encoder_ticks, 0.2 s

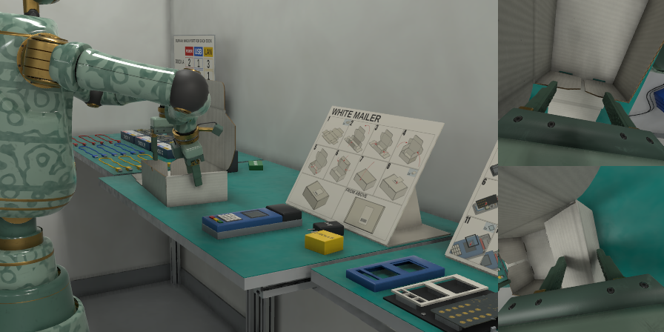R joints 85 41 -101 115 77 -66 107, 460 -93 79, 27 31 -91, -6 -94 -34, 58. L joints 68 34 -69 99 108 -121 7, 483 161 92, 0 1 -100, -100 6 0, 86. Torso joints 321. Base. Camera -182 -1698 450, 44 88 -20, 89 -45 0
3017,2512,902,3360,2925,1297,3268,58,2826,2431,1266,3172,3272,675,2126,86,321,0,0,2048

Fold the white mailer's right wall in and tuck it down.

3045,2438,866,3324,2966,1187,3327,58,2813,2432,1266,3170,3257,683,2119,87,320,0,0,2048
